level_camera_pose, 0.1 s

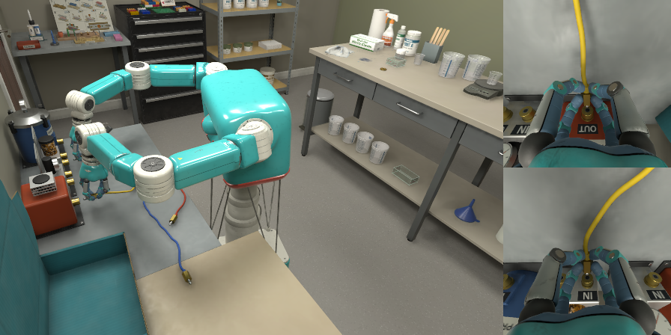R -588 717 1040, -14 99 -9, -25 -12 -96, 14, tips 0 -11 121, 11 0 122, 0 16 121, -16 0 121. L -466 718 828, -12 99 -8, 96 10 -26, 13, tips 0 10 122, 12 0 121, 0 -16 121, -15 0 121. Base. Camera 768, 3 58 82, 100 -5 0
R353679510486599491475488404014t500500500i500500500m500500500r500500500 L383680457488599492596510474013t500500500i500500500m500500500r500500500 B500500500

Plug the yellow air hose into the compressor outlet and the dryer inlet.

R352679509486599491475488404000t500529475i460500458m500461463r540500462 L383680456488599492596510475000t500470474i463500463m500540463r539500464
